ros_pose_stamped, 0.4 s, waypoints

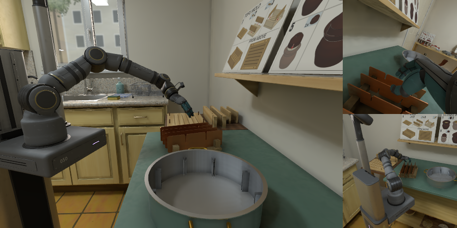R 527 326 151, 47 13 -87, 48 -87 13, 25, tips 13 22 103, 19 59 105, 5 60 104. Base. Camera 698 -460 345, -30 92 -23, 95 31 -2
pose: {position: {x: 0.5267, y: 0.3264, z: 0.1510}, orientation: {x: -0.933, y: -0.257, z: -0.251, w: 0.001}}
gripper: {position: 0.0249}
thumb: {thumb_x: 0.0134, thumb_y: 0.0217, thumb_z: 0.1035}
index: {index_x: 0.0193, index_y: 0.0589, index_z: 0.1049}
middle: {middle_x: 0.0053, middle_y: 0.0596, middle_z: 0.1041}
base: {forward: 0.0000, left: 0.0000, turn_left: 0.000}

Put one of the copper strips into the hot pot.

pose: {position: {x: 0.5300, y: 0.3259, z: 0.1484}, orientation: {x: -0.933, y: -0.258, z: -0.252, w: 0.002}}
gripper: {position: 0.0374}
thumb: {thumb_x: 0.0128, thumb_y: 0.0139, thumb_z: 0.1046}
index: {index_x: 0.0196, index_y: 0.0645, index_z: 0.1051}
middle: {middle_x: 0.0052, middle_y: 0.0642, middle_z: 0.1048}
